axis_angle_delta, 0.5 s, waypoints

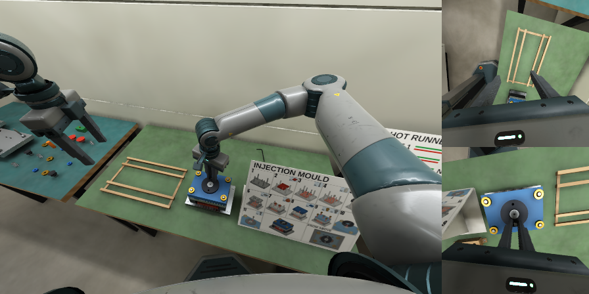R 464 -1 990, 0 0 -100, 58 81 0, 15. L 477 358 1198, 0 0 -100, 100 4 0, 84. Base. Camera 134 -6 1547, 67 -7 -74, -10 -100 0

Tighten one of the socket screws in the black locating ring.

right position: 0.0 0.0 0.0; rotation: 0.00 0.00 1.00 72.8
left rotation: 0.97 0.23 0.04 0.1
base: 0.0 0.0 0.0
